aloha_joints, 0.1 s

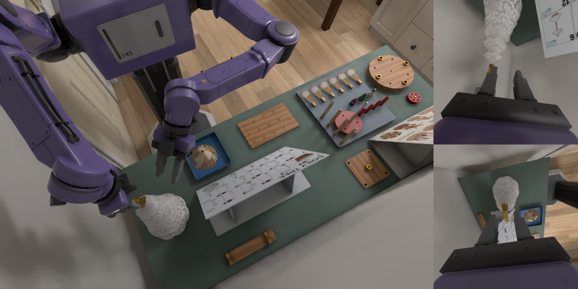R joints 145 -1 12 77 17 -81 -58, 577 -170 397, 0 0 -100, -100 -6 0, 36. L joints 83 27 102 105 -98 -73 55, 544 -69 361, 49 -51 -71, 72 69 0, 36. Torso joints 815. Camera 768 14 973, -38 10 -92, 39 92 -6
[1.446, 0.471, 1.781, 1.836, -1.710, -1.272, 0.960, 0.39, 2.527, -0.018, 0.201, 1.338, 0.292, -1.414, -1.009, 0.38, 0.815]

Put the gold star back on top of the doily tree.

[1.446, 0.472, 1.781, 1.837, -1.710, -1.271, 0.960, 0.39, 2.596, -0.027, 0.228, 1.305, 0.351, -1.545, -0.930, 0.38, 0.815]
